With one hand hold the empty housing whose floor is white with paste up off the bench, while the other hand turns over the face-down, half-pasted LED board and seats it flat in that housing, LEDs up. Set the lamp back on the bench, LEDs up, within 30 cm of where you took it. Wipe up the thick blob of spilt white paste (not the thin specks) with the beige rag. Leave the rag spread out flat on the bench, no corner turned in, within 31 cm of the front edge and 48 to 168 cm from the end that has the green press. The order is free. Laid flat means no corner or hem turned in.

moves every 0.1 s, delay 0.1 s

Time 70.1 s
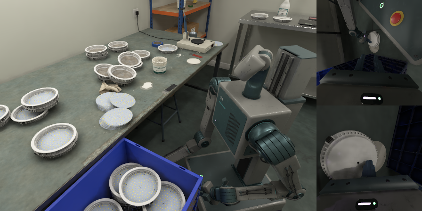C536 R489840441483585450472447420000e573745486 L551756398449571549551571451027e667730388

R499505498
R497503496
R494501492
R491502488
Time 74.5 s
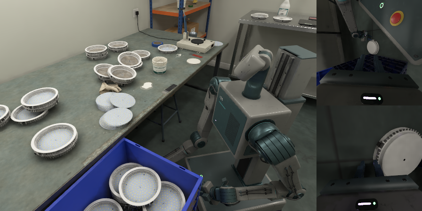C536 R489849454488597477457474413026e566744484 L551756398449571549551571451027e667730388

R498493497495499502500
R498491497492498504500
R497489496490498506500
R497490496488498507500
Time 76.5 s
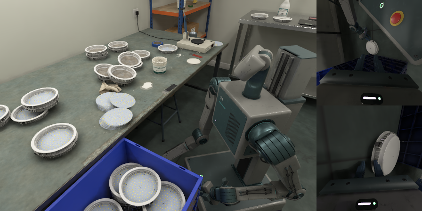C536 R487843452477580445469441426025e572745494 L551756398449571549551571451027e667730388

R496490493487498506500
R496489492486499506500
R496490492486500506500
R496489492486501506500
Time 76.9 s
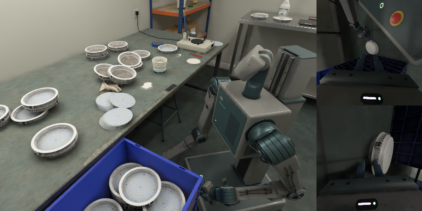C536 R487841450474570433474428435025e570745497 L551756398449571549551571451027e667730388

R496488492486502506500
R496487491487503506500
R496486491487504506500
R497485491489505505500
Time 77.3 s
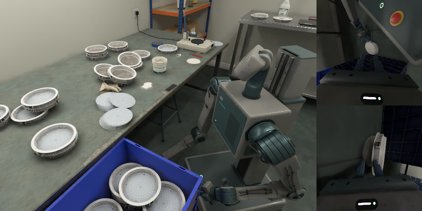C536 R486838448469559425478419445025e569745498 L551756398449571549551571451027e667730388

R497486492491505504500
R498488493494504503500
R497490495496503502500
hold
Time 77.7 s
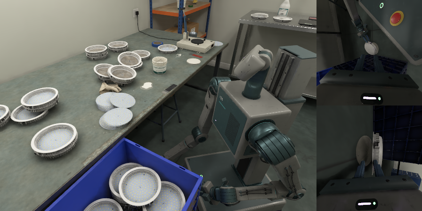C536 R485834446463549421479413455025e571745498 L551756398449571549551571451027e667730388

R499496498498501501500
hold
hold
hold
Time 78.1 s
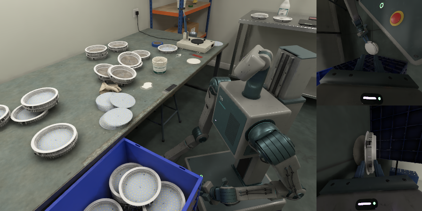C536 R485833445461547421479412458026e572745498 L551756398449571549551571451027e667730388

hold
hold
hold
R500499500500500500518
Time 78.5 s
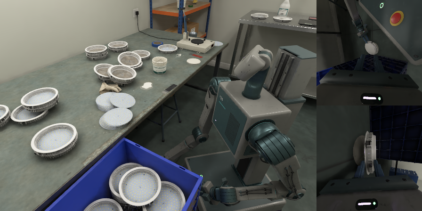C536 R485833445461547421479412458026e572745498 L551756398449571549551571451027e667730388

hold
hold
hold
hold
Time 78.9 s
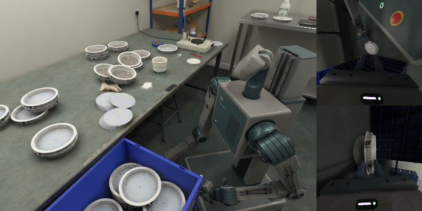C536 R485833445461547421479412458027e572745498 L551756398449571549551571451027e667730388

hold
hold
R499499499
R499499498
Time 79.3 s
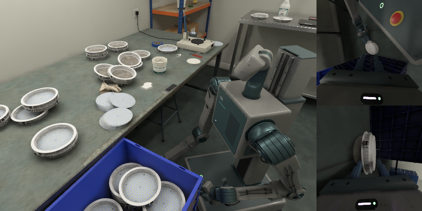C536 R485833445461547421479412458044e572745498 L551756398449571549551571451027e667730388

hold
R499499498
hold
hold
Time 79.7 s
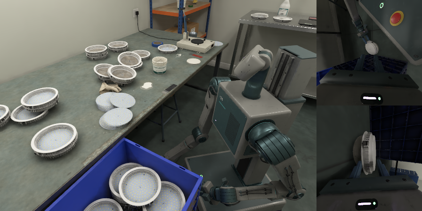C536 R484833445461547421479412458044e571745497 L551756398449571549551571451027e667730388

R500499500
hold
hold
R499499499
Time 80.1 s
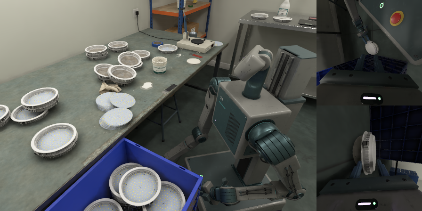C536 R484833445461547421479412458044e571745497 L551756398449571549551571451027e667730388

R499499497499500501500
R497499495
R497500492498500502500
R495500491497500502500
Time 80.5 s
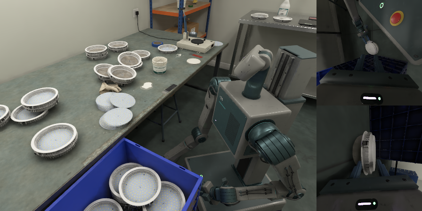C536 R484833444461546420480411458044e570745497 L551756398449571549551571451027e667730388

R495500490496500502500
R495500490496500502500
R495500490
R497500491498500501500
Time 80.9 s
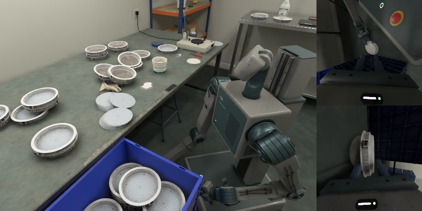C536 R482833441460543419481409462044e566744495 L551756398449571549551571451027e667730388

R497499493498500501500
hold
R499499498
hold
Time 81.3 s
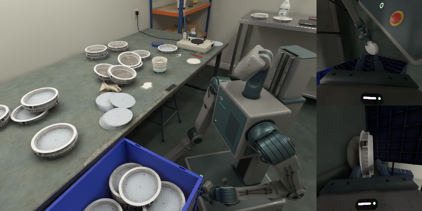C536 R482834439460540418482408464044e562743493 L551756398449571549551571451027e667730388

hold
hold
R500499500500500500460
R500499500500500500460
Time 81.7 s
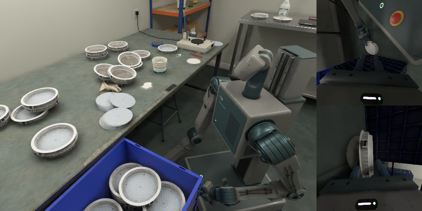C536 R481834439460540418482408464044e562743493 L551756398449571549551571451027e667730388

R500499500500500500460
hold
R500499500500500500490
R500500501501500500490
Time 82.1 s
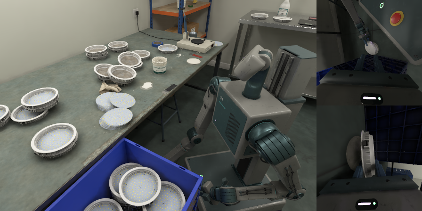C536 R481834439460539417483408465032e561743493 L551756398449571549551571451027e667730388

R500500501501500500490
hold
hold
hold
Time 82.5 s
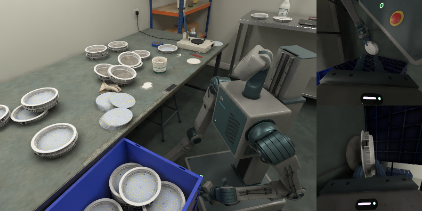C536 R481834439460539417483408465032e561743493 L551756398449571549551571451027e667730388

hold
hold
R500499500
R500498501
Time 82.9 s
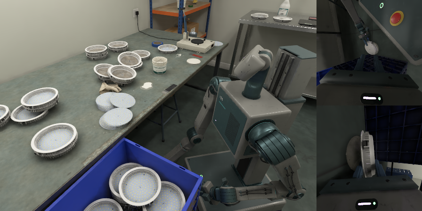C536 R481834439460539417483408465032e561743493 L551756398449571549551571451027e667730388

R501495502
R501492503
R502488504
R502484504
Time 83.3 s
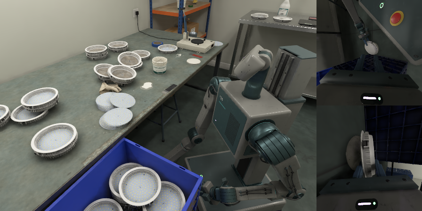C536 R482833439460540418483408464032e564743493 L551756398449571549551571451027e667730388

R502481504
R502478504
R502480504
R502483504
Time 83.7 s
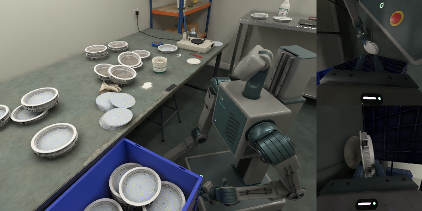C536 R482828441460540418482409464031e571745496 L551756398449571549551571451027e667730388

R501488503
R501493502500500500490
hold
hold
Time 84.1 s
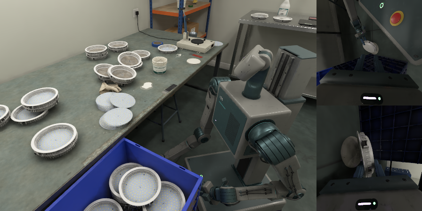C536 R483824442460540418482408464029e575746497 L551756398449571549551571451027e667730388

R500499500
hold
hold
hold
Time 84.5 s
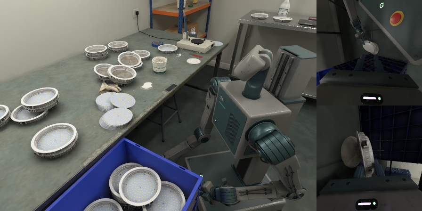C536 R483824442460540418482408464029e575746497 L551756398449571549551571451027e667730388

R500499500502500500500
R500500500504500499500
R500501500507499497500
R500502500510499495500
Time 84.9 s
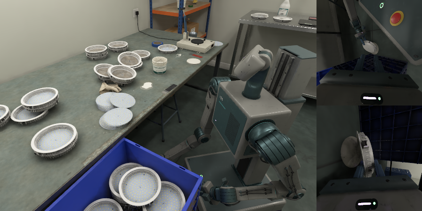C536 R483823441460541418482409463029e576746497 L551756398449571549551571451027e667730388

R501503500513498494500
R500503500515498493500
R500503500515498493500
R498502500515498493500
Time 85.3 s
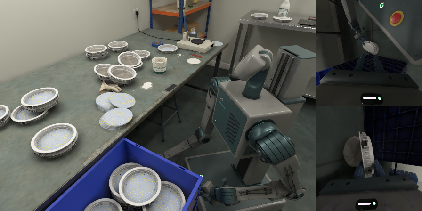C536 R483824441464551422479414454030e577746496 L551756398449571549551571451027e667730388

R497499499515498493500
R495495498515498493500
R494492497516497493500
R493490498516497494500
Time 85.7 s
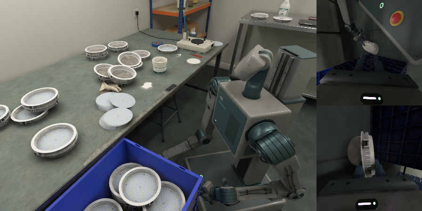C536 R482824441471566431474425439032e577746493 L551756398449571549551571451027e667730388

R493490498516497494500
R493491498516497494500
R493491498516498494500
R494491498516499494500
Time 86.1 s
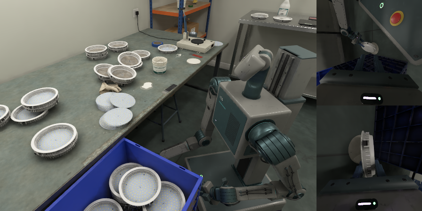C536 R480821440477577441472436428032e575746489 L551756398449571549551571451027e667730388

R494492498516499494500
R494492499516499494500
R494492499516499494500
R495493499515499495500
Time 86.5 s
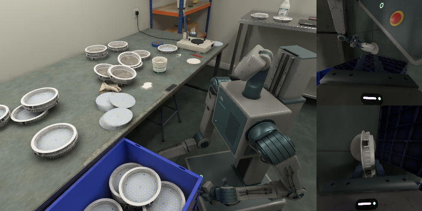C536 R478818439483587453469450419033e572745484 L551756398449571549551571451027e667730388

R496494499512499496500
R498496499509499497500
hold
R500499500504500498500
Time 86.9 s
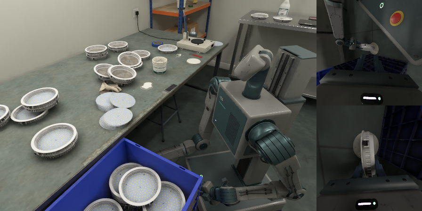C536 R476816438487593465468463413032e569743479 L551756398449571549551571451027e667730388

hold
hold
hold
hold
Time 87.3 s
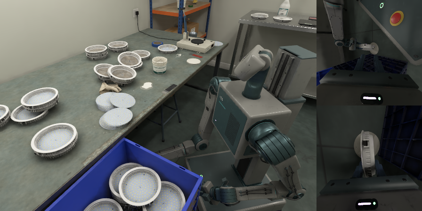C536 R476816438488594467467465412032e568743478 L551756398449571549551571451027e667730388

R501499502502499499500
R502497504504499499500
R503494508507499498500
R504491511510500497500
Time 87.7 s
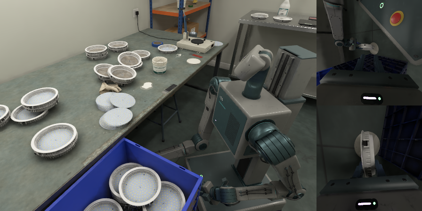C536 R476815439489594469468467411032e568743477 L551756398449571549551571451027e667730388

R506490516510501496500
R507489520510501496500
R510491525508501496500
R512492528507501497500
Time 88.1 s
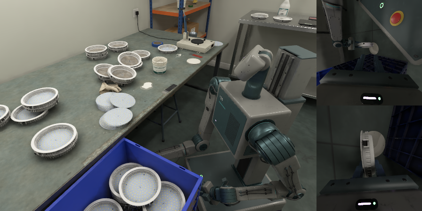C536 R477813443492597479466477409031e568743476 L551756398449571549551571451027e667730388

R513493530507501497500
R514493530506501498500
R514494529506502498500
R513494528506502498500
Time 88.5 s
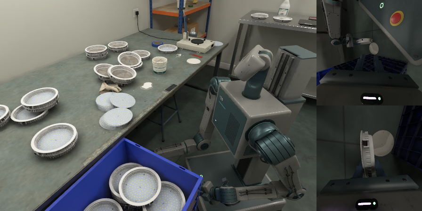C536 R481811453495599487465486408031e571744480 L551756398449571549551571451027e667730388

R510495523505501498500
R508496517504501498500
hold
hold
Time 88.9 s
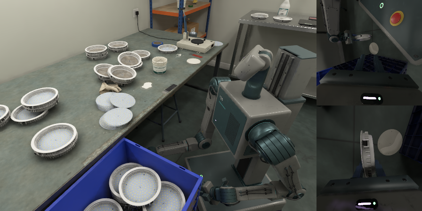C536 R485810461497600493463492407031e574745483 L551756398449571549551571451027e667730388

hold
hold
R503496501
R507494503
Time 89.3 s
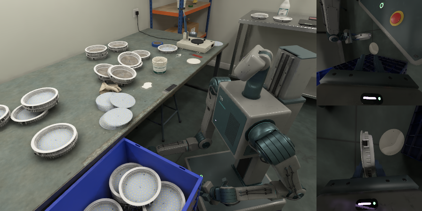C536 R485810462498600494462493408031e574745484 L551756398449571549551571451027e667730388

R514490505
R520486507500501500500
R526482509500502500500
R530479510
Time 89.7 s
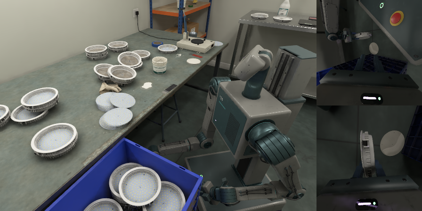C536 R489808463497600494462493408031e578746484 L551756398449571549551571451027e667730388

R531479510500502500500
R528481509
R522485507500502500500
R516489505500499500500
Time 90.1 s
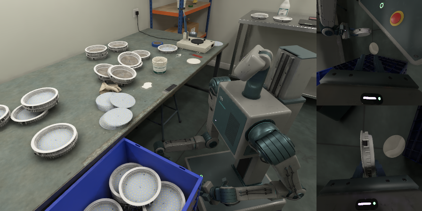C536 R498802466497600494460493408031e588746486 L551756398449571549551571451027e667730388

R509493503500489501500
R505496502501476501500
R501497501501461503500
R500498500502449503500
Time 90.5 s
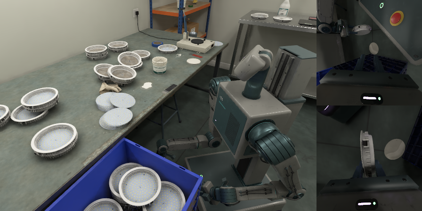C536 R502799467497600494469493405031e592746487 L551756398449571549551571451027e667730388

R500498500502439504500
R500498500502433504500
R500498500502429504500
R500498500502428504500
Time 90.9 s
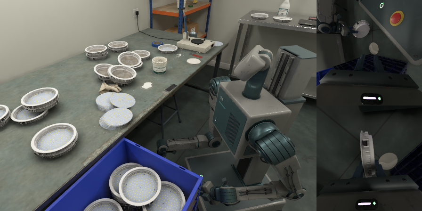C536 R502799468497600494529495404031e592746487 L551756398449571549551571451027e667730388

R500499500502427505500
R500499500502426505500
R500499500502426505500
R500498500503426505500
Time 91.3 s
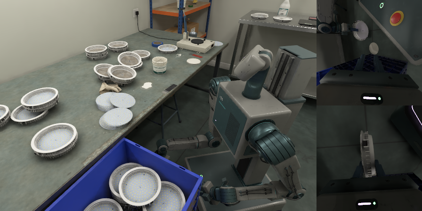C536 R502799467497600493589499454031e592746488 L551756398449571549551571451027e667730388

R500498500503427505500
R501498500503428505500
R501498500502430504500
R500498500502434504500
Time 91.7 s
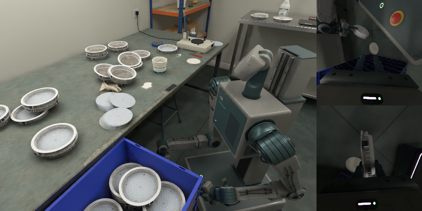C536 R502799468497600494594505533031e592746487 L551756398449571549551571451027e667730388

R500498500502443503500
R500498500501454503500
R503497498499470503500
R505496495497484503500
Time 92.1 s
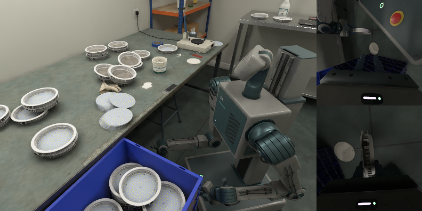C536 R502799468497600494554507584031e592746487 L551756398449571549551571451027e667730388

R510494492494494504500
R514491488490498505500
R520489484487499506500
R523486481484500507500
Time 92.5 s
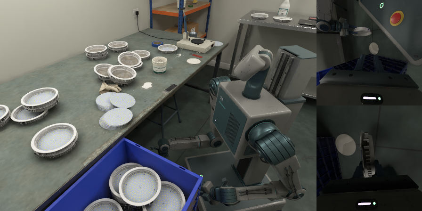C536 R504798465495599488541513590031e596746488 L551756398449571549551571451027e667730388

R525486479483500508500
R526485479483500508500
R526484479483500508500
R526484479483500508500
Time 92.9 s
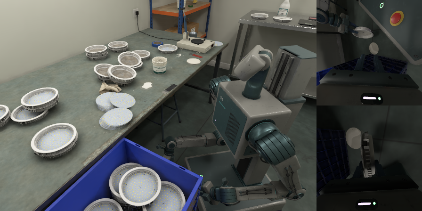C536 R513793458486594468538535586031e611744491 L551756398449571549551571451027e667730388

R524485481484500508500
R521486483485500507500
R516489487488500505500
R512492491492500504500
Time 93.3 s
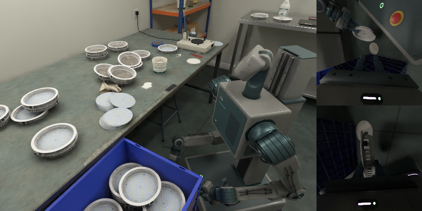C536 R520789453479586454535550579031e620741493 L551756398449571549551571451027e667730388

R507495495495500502500
hold
hold
hold
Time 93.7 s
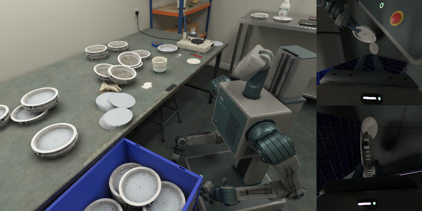C536 R523788451477582448534557575031e625740494 L551756398449571549551571451027e667730388

hold
hold
hold
R501497500 L500497500
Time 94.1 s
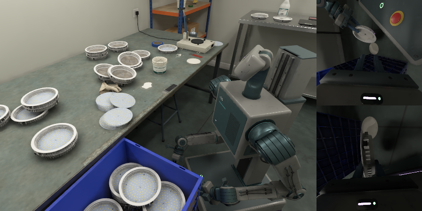C536 R523788451477582448534557575031e625740494 L551756398449571549551571451027e667730388

R500494500e501495500 L500494500e500495500
R500489500e501490500 L500490500e500491500
R500484500e500485500 L500486500e500485500
R500480500e500481500 L500482500e500481500
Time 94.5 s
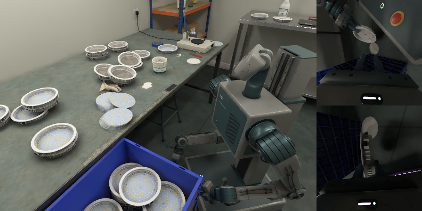C536 R523786451477582448534557575031e625739494 L551755398449571549551571451027e667729388

R500476500e501477500 L500477500e500477500
R500472500e501474500 L500472500e500474500
R500468500e501472500 L500468500e500472500
R500464500e501471500 L501465500e499472500
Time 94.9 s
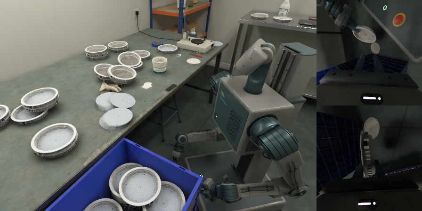C536 R523779451477582448534557575031e625730494 L551747398449571549551571451027e666720388

R500465500e501471500 L501465500e499472500
R500468500e501472500 L500468500e500472500
R500470500e501472501 L500471500e500472500
R500471500e501472501 L500472500e500472500
